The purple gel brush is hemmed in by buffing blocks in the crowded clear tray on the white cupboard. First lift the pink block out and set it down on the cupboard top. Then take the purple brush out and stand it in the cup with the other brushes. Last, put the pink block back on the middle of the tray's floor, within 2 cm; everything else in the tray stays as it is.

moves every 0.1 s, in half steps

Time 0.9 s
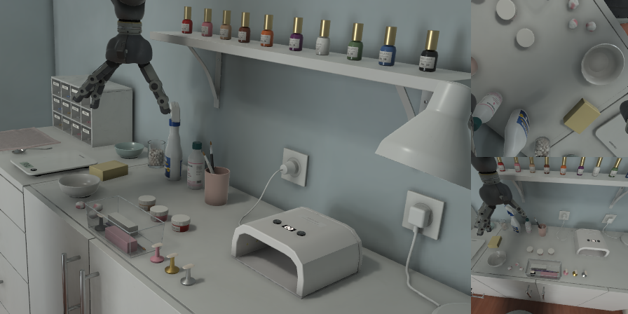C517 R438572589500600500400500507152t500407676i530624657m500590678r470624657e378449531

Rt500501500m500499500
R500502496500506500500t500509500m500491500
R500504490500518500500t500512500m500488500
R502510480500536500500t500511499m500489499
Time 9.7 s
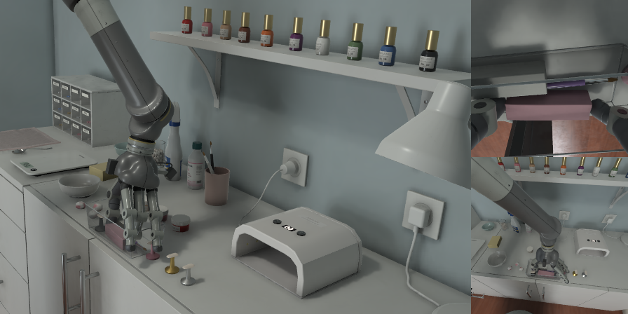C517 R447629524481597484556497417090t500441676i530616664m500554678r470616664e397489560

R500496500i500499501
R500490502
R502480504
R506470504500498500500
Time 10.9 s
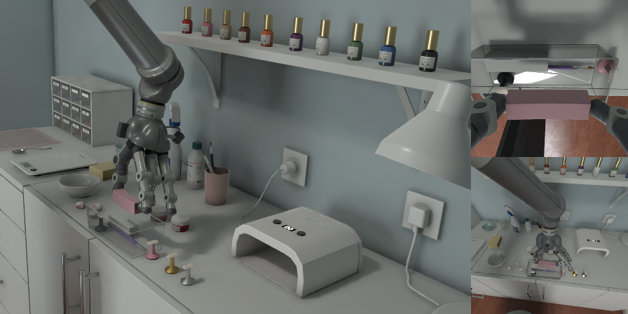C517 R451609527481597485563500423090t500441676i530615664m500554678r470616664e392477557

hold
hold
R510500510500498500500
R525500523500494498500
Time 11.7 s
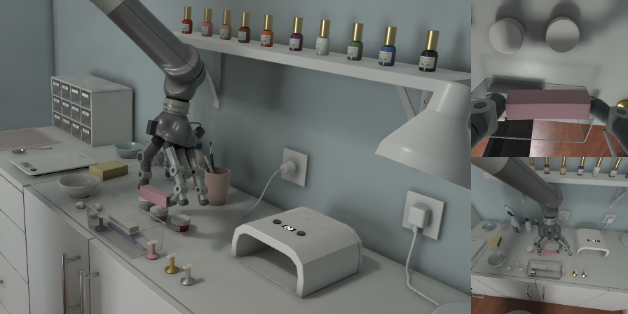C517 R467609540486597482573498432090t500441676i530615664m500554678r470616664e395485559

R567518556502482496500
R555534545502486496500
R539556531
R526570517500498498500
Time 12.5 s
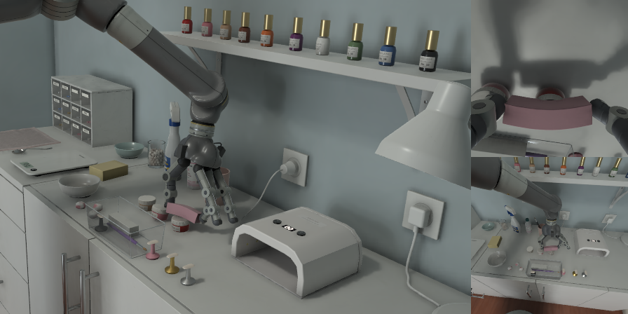C517 R480625550487598484579501438090t500440675i530616664m500554678r470618663e406506558

R494538496t500496501i500509493m500507500r500508494
Rm500507500r500506495
Rt500496502
Rt500496502
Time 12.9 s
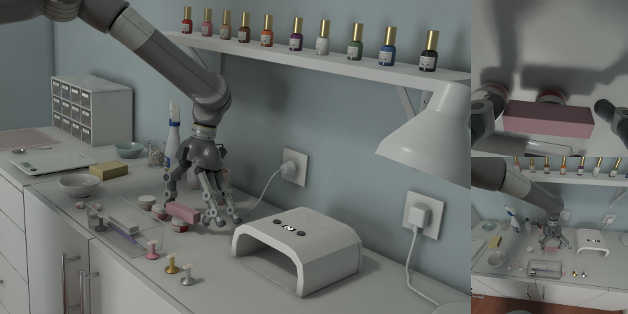C517 R481625550485598486579503438099t500439675i530625657m500561678r470624657e407506556

Rt500496502
Rt500496502
hold
hold
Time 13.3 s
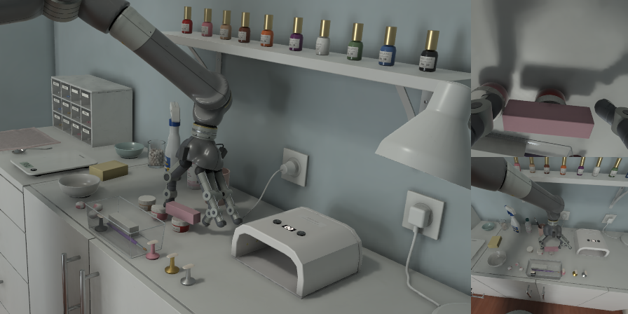C517 R481625550485598487578504438101t500436675i530625657m500561678r470625657e407506556

Rt500498502
hold
R490536502
R490534502490498490500
R490530502
R492522502490500492500
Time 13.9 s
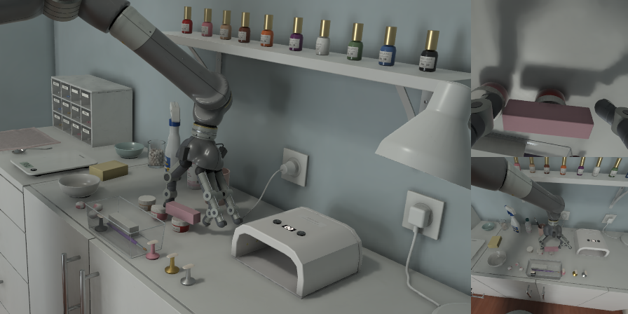C517 R481625550485598487579504439102t500436676i530625657m500561678r470625657e408506556

R494512502492500496500t500499501
R496502500494502494500t500496500m500502500
R494494496496504490500t500495500
R492486494496506488500
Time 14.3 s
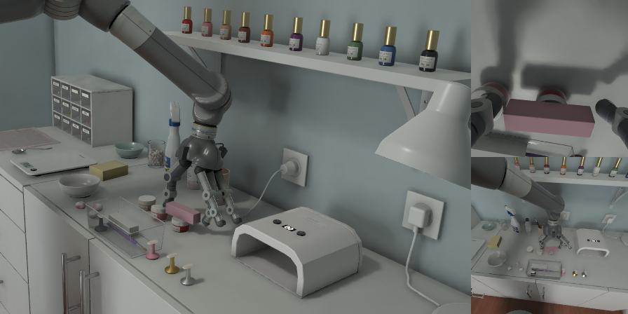C517 R480625550486598487578503437104t500435677i530625657m500562678r470625657e407504556

R490484490498506488500t500498499
R492488488498504490500t500501499
R492496490
R494500492
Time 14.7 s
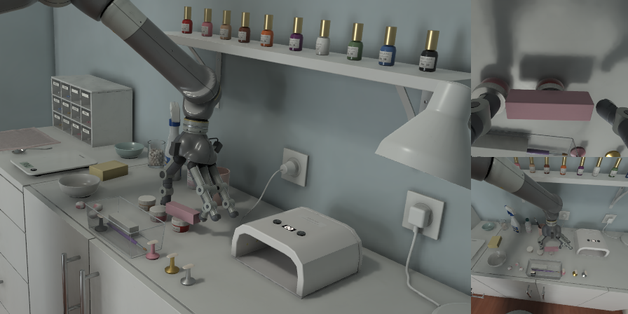C517 R479622548492599487576498435105t500434676i530625657m500563678r470625657e403498559

Rt500501500
hold
Rt500504500m500496500
Rt500505500m500495500
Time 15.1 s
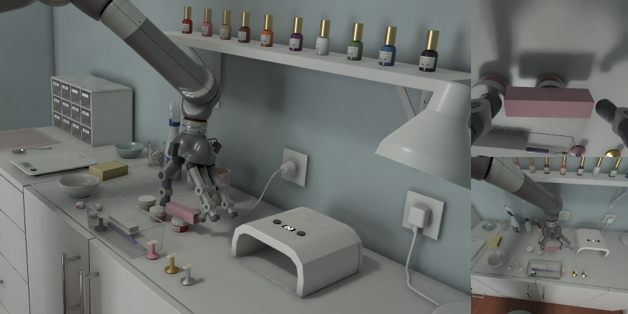C517 R478622547492599486576498435102t500436676i530625657m500561678r470625657e403498559

Rm500495500
Rt500503500m500495500
Rt500502500m500496500
Rt500502500
Rt500503500
Rt500501500m500499500
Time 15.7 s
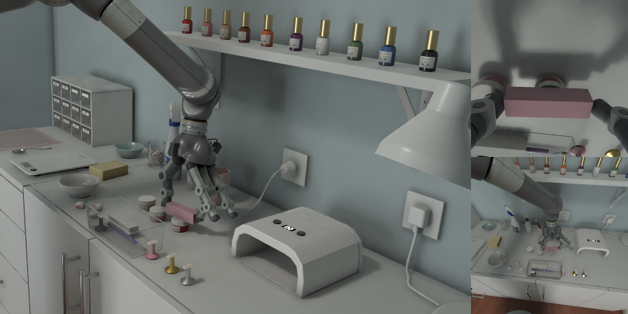C517 R478622547492599486576498435093t500440676i530624658m500556678r470624658e403498559

Rt500501500i500498501m500496500r500498501
Rt500501500i500497503r500497503
Ri500497503m500496500r500496503
Rt500502500i500494505m500496500r500494505
Ri500497502
Rr500496503
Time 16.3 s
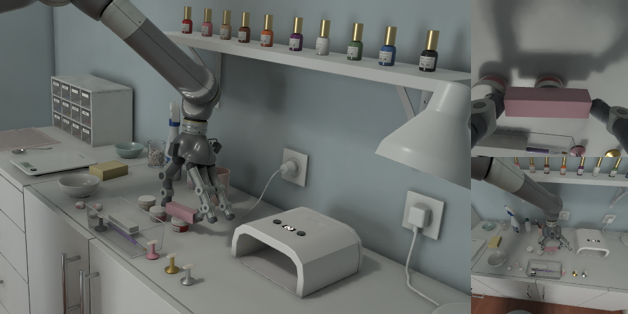C517 R478622547492599486576498435091t500440676i530616664m500554678r470618663e403498559

R502492504t500503500
R510486510m500496500
R525488523
R537498533
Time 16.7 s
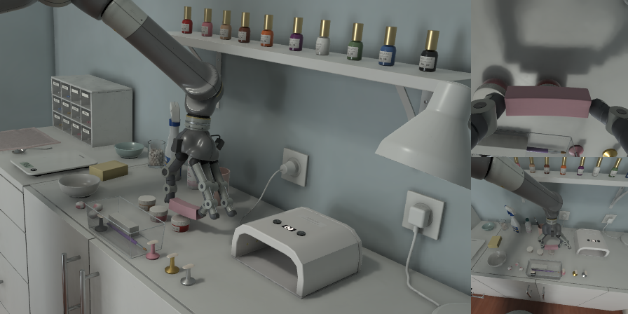C517 R481620550492599486576498435090t500440676i530614666m500553678r470616664e403499558

R535514533
R527526525
R516534514
R506538506i500505496
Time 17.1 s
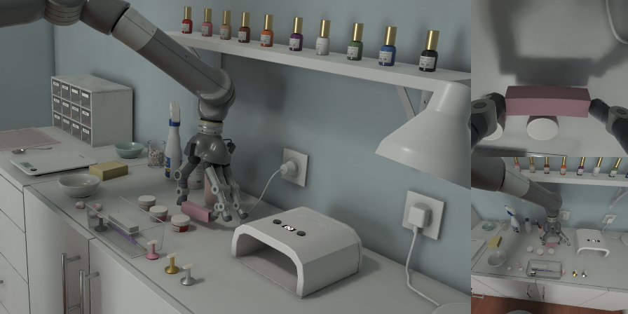C517 R487625555491599486576498435089t500440676i530614666m500553678r470616664e407509558

R502530502t500501500i500509493m500499500r500502498
R500516500t500498500m500504500r500506495
R500506500t500497500i500509493m500507500r500509493
Rt500497500i500505496m500507500
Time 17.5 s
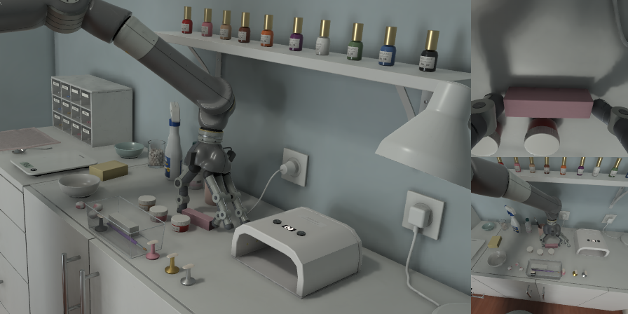C517 R487629555491599486576498435095t500439676i530621660m500557678r470621660e408512557

Rt500497500i500503497
Rt500498500i500502498m500502500
R500498500t500499500
R500488500
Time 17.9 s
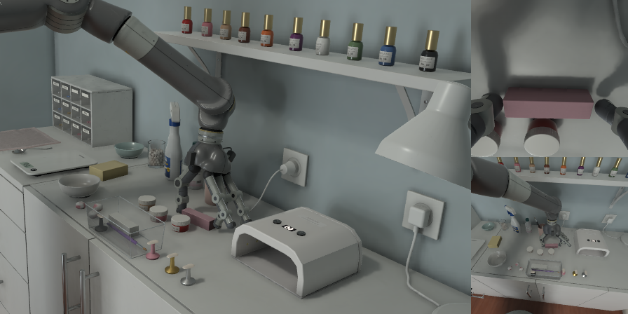C517 R488629555492599486576498435101t500437676i530624657m500561678r470625657e408512557

R498474500t500506500m500496500
R496454498502500498500t500512500m500488500
R492438494504500498500m500488500
R486426488506500498500t500508500m500488497
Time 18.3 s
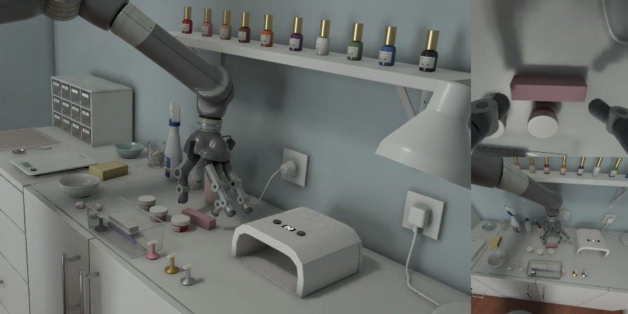C517 R487620555493599488576498435083t500446676i530625657m500552678r470625657e406503557

R478428483508500498500t500505500m500488490
R471440479508498496500t500506497m500487485e470426495
R465454473506494498500t500510490m500488486
R459472467504490498500t500512484m500496492
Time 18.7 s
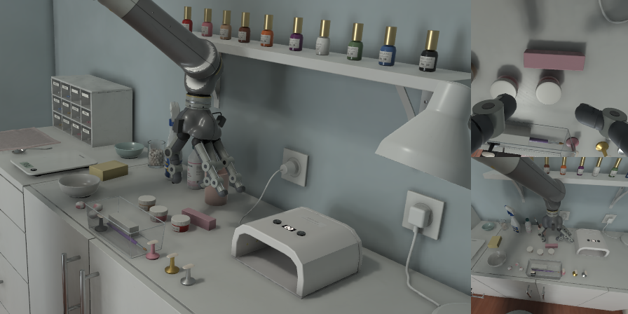C517 R481607550496600494577499437058t500454673i530625657m500535663r470625657e399487556

R453486461502488498500t500512485m500497497
R449494459500486498500t500508494i500499501m500501500
R449496459500486498500t500496505i500496504m500498499r500497502
R449498459502486498500t500496503i500501500r500499500
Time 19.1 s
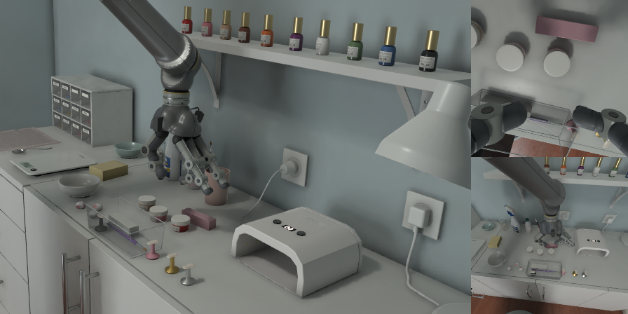C517 R470605542499600495583498445045t500465661i530624658m500533661r470624658e393475553

R449496457502486498500t500499497i500501499r500501499
R447496457500486498500t500504495m500499500
R449496459500486498500t500501498i500500499m500498500r500500501
R451496463500488500500i500499501r500495504
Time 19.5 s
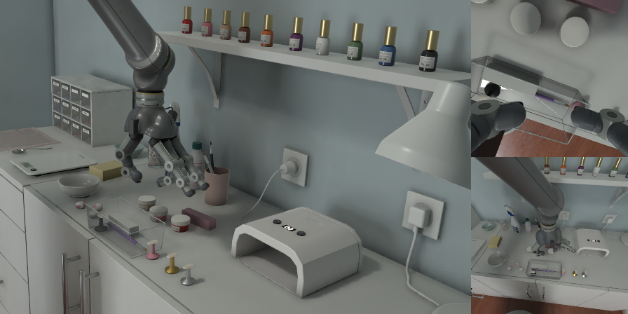C517 R459604532502600496589497454043t500465659i530622660m500531660r470625657e389465547

R457496465500490500500t500499500i500503497m500499500r500499500
R469498473500492498500t500500499i500502498m500499500r500500499
R480500484500494500500t500502498i500504496m500501500r500506495
R490500492t500500499i500503497m500499500r500505495
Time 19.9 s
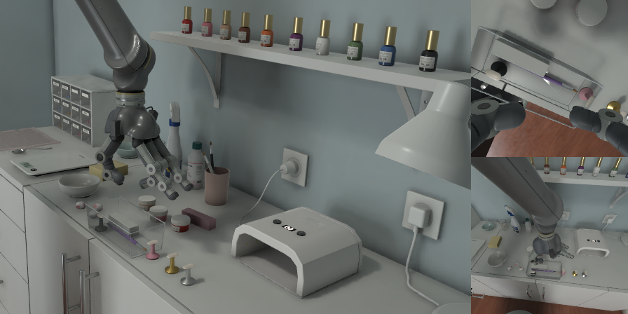C517 R451604527503600497592496460042t500464658i530620661m500530660r470619662e386460542

Ri500502498r500503497
Rt500502500i500503497m500501500r500503497
hold
R500502500i500503497
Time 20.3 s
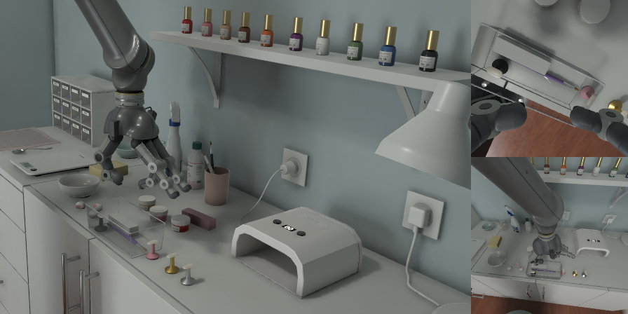C517 R451604526502600497592497461041t500466658i530619662m500531660r470624657e386460542

R500510500
R500520498i500503497
R498538496i500504497
R498554496500498500500
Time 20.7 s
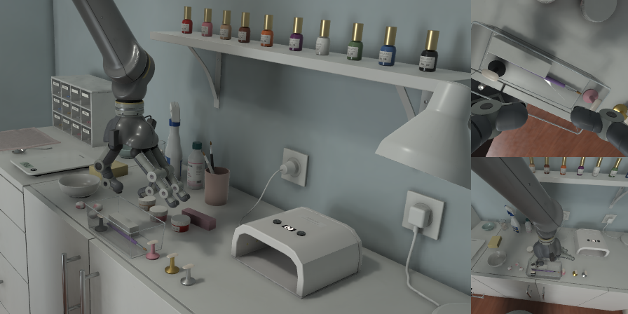C517 R451610526502600496592497461041t500466658i530618663m500531660r470624657e389463542

R498564496
R500564496i500505496
R500562496i500505496
R500558498i500504496
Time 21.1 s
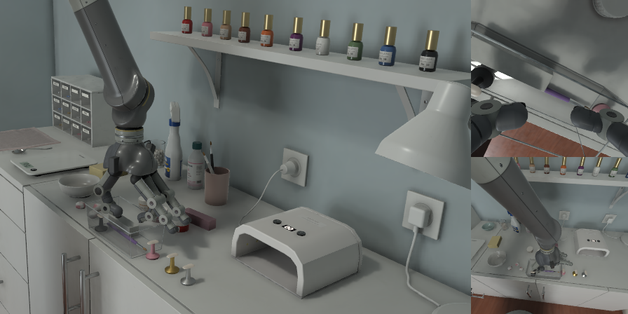C517 R451624525502600496592497461041t500466658i530623659m500531660r470624657e397471542

R498552500
R498546500i500503497
R500534498
R500522498
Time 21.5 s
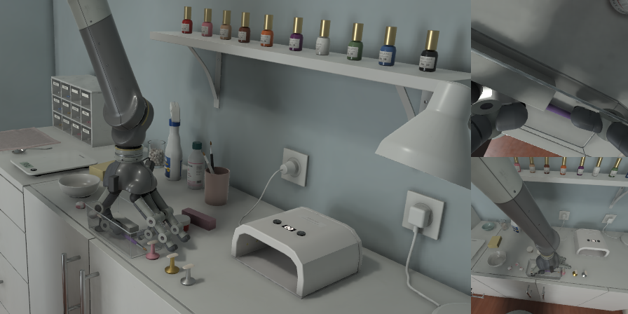C517 R451633525502600496592497461041t500466658i530622659m500531660r470624657e403478542

R500514500
R500508500
hold
hold
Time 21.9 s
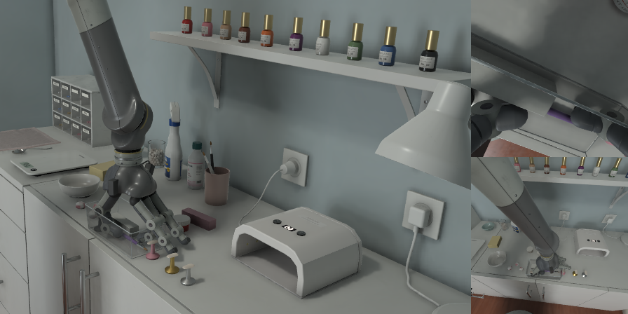C517 R451635525502600496592496461041t500467658i530622659m500531660r470624657e404479541

hold
Rt500505500i500502498m500496500
Rt500506500m500495500
hold
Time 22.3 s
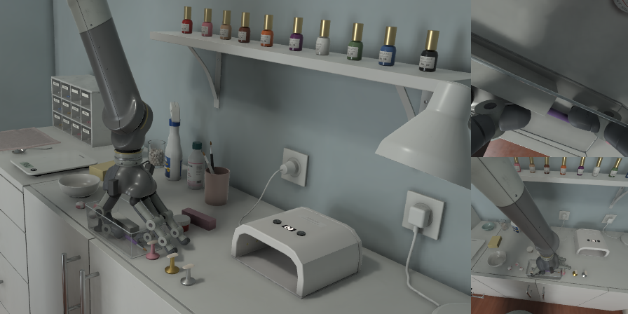C517 R451635525502600496592496461034t500470658i530622660m500528660r470624657e404479541

Rt500499500m500499500
Rt500500499i500501499m500498499r500497503
Ri500499501m500498499r500493506
Rt500501499i500498502
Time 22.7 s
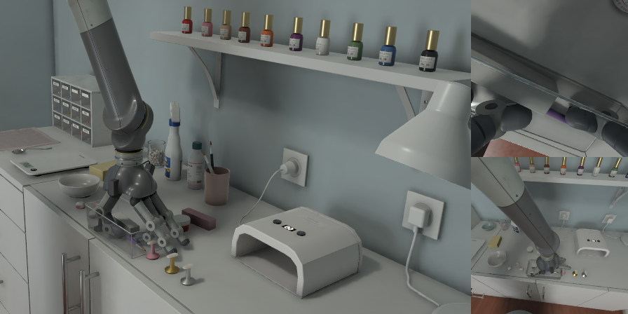C517 R451635525502600496592497461031t500471657i530620662m500526659r470621660e404479541

Rt500501500i500498502m500498500r500493505
Rt500502500r500493505
Ri500498502r500492505
Rm500498500
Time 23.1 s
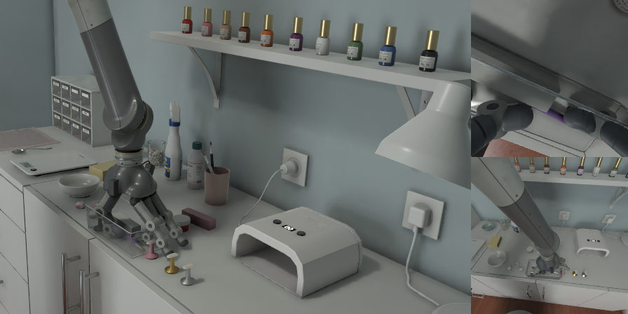C517 R451635525502600496592497461029t500472658i530617664m500524659r470614665e404479541

Rt500502500r500496503
hold
Rm500498500
R500498500500500498500t500502500
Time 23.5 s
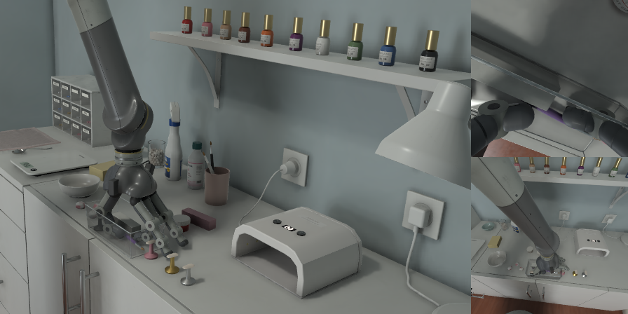C517 R451635525502600496592496462027t500473658i530617664m500523660r470613666e404479541

R500490500496500496500m500499500r500498502
R500482500488500492500i500501499r500501500
R500474504478502483500t500501500i500502498m500501500r500503498
R498468508471500477500r500504497e430498596
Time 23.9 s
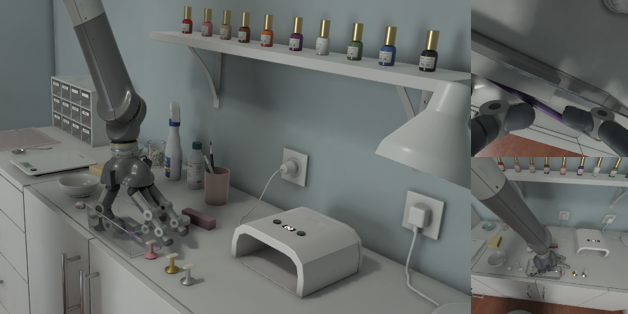C517 R451630525511598485591484462026t500474658i530618663m500523660r470614665e398477549

R498468512469496477500i500501499r500504497e419508602
R498472514469492477500t500502499i500501499m500498499r500504497e413524608
R496474516471490477500t500504498i500496503m500494498r500498501e405538610
R496476516473490479500i500492506r500493505
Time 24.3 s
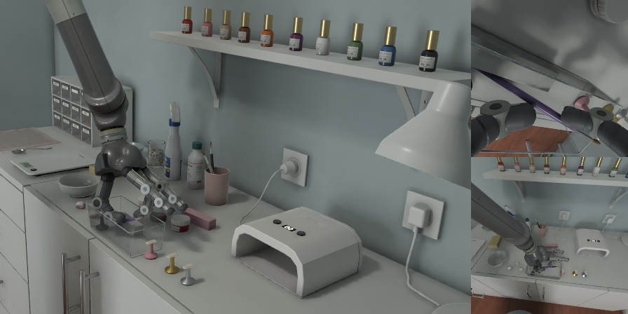C517 R450624527528590466589462473022t500475657i530617664m500520659r470616664e380481571

R494480512474492483500r500492506
R494484512478492485500t500503499i500492505r500492505
R494486510482494490500i500493505m500498500r500493505
R494488506484494492500i500494504r500495503
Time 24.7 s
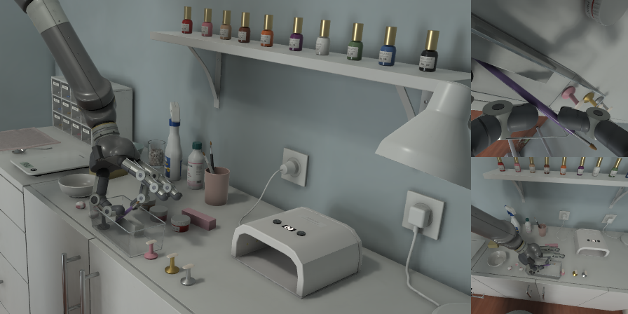C517 R449620529538581455586451484018t500477657i530607670m500518658r470607671e362491587

R496492506486494494500t500503499m500498500r500496502
R496494504488494498500i500499500m500497500r500499500
R498496504490494500500r500499500
R498498502492492500500t500503499i500500499
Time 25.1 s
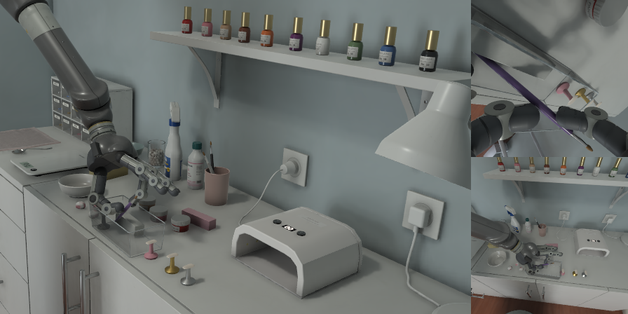C517 R449619530542576451585449493015t500478657i530605671m500516659r470604672e354498592

R498498502492492502500i500499501m500498499
R498498500492492504500t500503499i500499501m500497499
R500500500492492506500
R500500500494490506500t500503500
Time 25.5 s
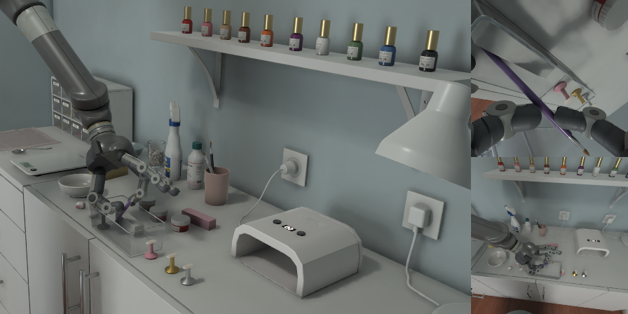C517 R449618530543575449587451502011t500480657i530604672m500515658r470603672e352500593

R500500502494490506500m500498500
R498500500494490506500
R500500500492488508500t500503499m500497499
R500500500492486508500
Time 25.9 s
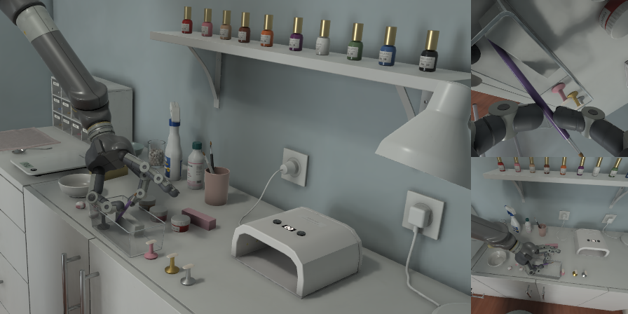C517 R449618530543574449589456512008t500482657i530604672m500514658r470603672e352500593

R500500500492486510500
R500498500492484512500m500497499
R500498500490482512500t500502500
R500500500488480512500t500503499i500498501m500497499r500497502
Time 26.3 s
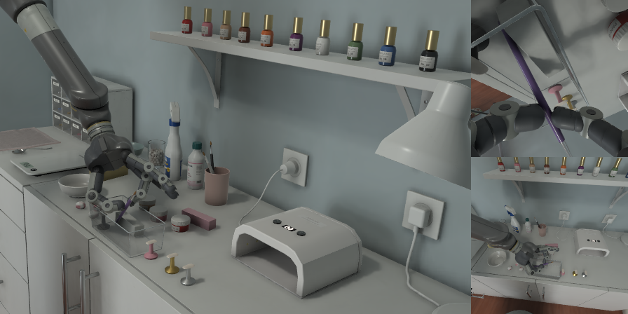C517 R449618530543574449590466527005t500483657i530604672m500512658r470603672e353498593

R500500502488480514500i500496502m500497500r500495503
R500500500490482514500t500503499i500496502r500494503
R500500500490482514500i500495502r500495502
R498500500488480514500t500503499i500496502m500497499
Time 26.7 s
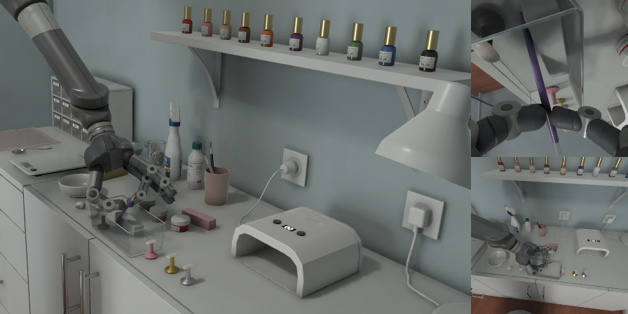C517 R448618531543574449588478543002t500485657i530598675m500511658r470596675e354497592

R500500500488480514500t500503499i500496502r500498501
R500500500488480514500t500503499i500497501m500497499
R500500500488480514500
R500500500490482512500t500503499m500497499
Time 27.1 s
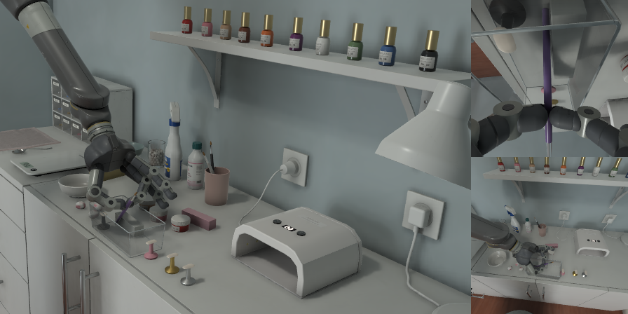C517 R448618531543574449581492557001t500486657i530595676m500510658r470595676e355496591

R500500500494488510500m500496499r500499500
R500500500496492506500
hold
Rt500503499m500496498
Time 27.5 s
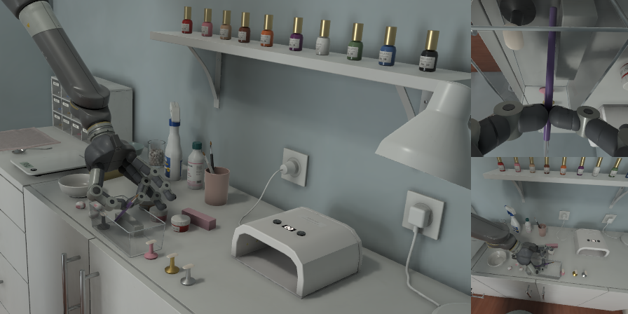C517 R448618531543574449579497562000t500486657i530595676m500510659r470594676e355495591

hold
Rm500495498
R500496500
R500484500500498500500
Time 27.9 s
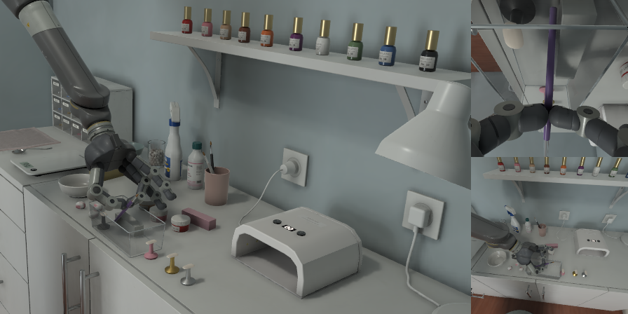C517 R448618531543574449579497562000t500486657i530595676m500510659r470594676e355495591

R500466500502494498500i500501500r500502500
R500446500504486496500i500502499r500503499
R502428504504476492500t500502499i500503499m500497498r500504498
R506420510506468488500i500507497m500498499r500507497
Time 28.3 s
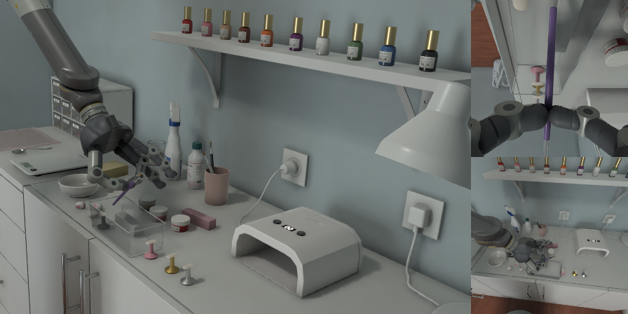C517 R449605531553574458569491572000t500486657i530598675m500510660r470598675e350485588

R513420520506464486500i500509495r500509495
R525430535506460486500i500509495r500508495
R535442551506456484500m500497498
R542450561506456482500i500502499m500496498r500502499
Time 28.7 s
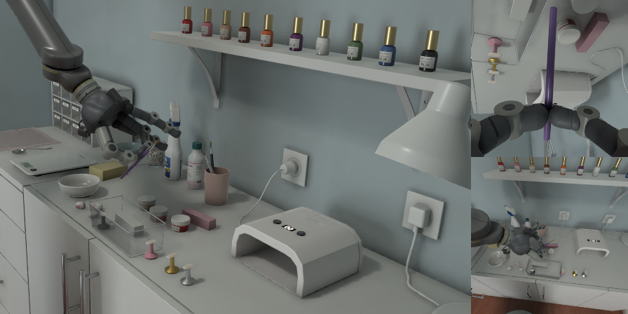C517 R455590541570569482542481589000t500486657i530607670m500510660r470607670e343474582

R546454567504456480500t500503499i500498501r500499501
R550462573504454480500i500496502m500495497r500496503
R554468577504454480500i500495503r500495503
R558472577504454480500i500496502r500495502
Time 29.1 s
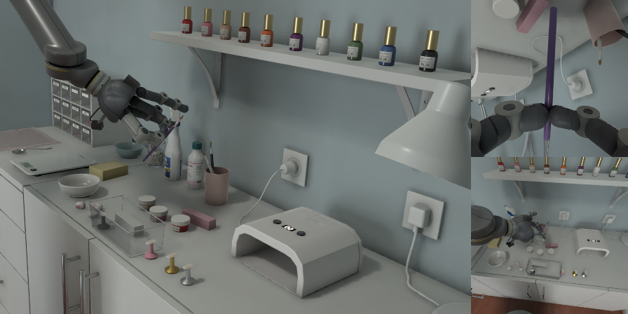C517 R467582558581558510507475596000t500487658i530603672m500510660r470603672e344474583

R558474577502456480500i500497502r500497502
R558478577502456480500
R558482575502454480500
R560488572502454480500
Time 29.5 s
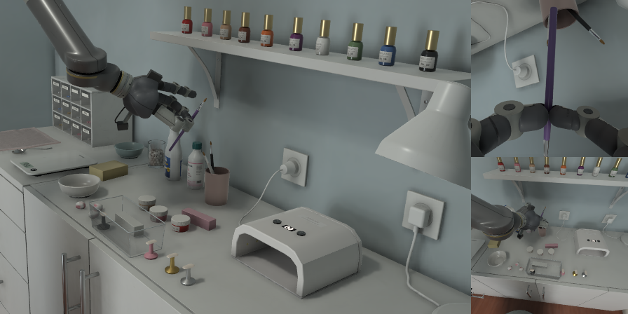C517 R480576575581546538471475592000t500487658i530601673m500510660r470601674e355479583

R560494568501454478500
R560500562501456478500
R559506553501456478500
R557514541499456478500
